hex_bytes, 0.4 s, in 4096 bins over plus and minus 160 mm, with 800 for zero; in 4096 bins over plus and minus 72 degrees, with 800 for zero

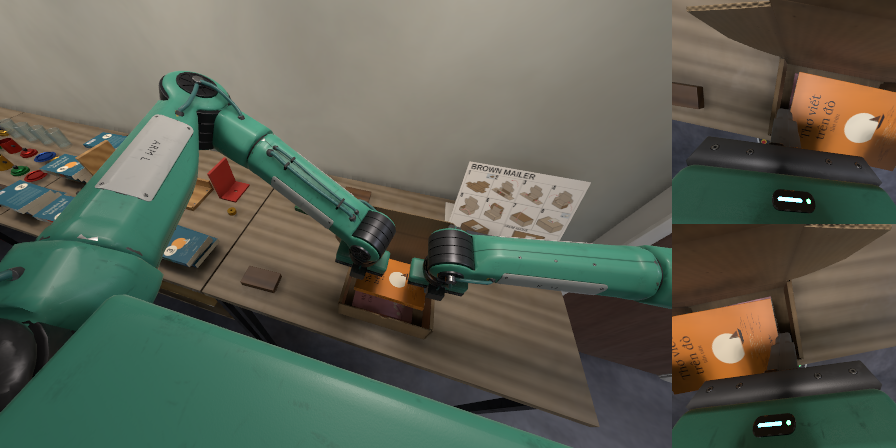R 226 563 256, 14 98 13, 95 -10 -31, 0. L 52 561 310, -6 98 20, 95 11 -29, 0. Base. Camera 710, 0 77 64, 100 0 0

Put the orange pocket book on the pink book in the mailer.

81F807932800800800FF2811837932800800800FFF800800800
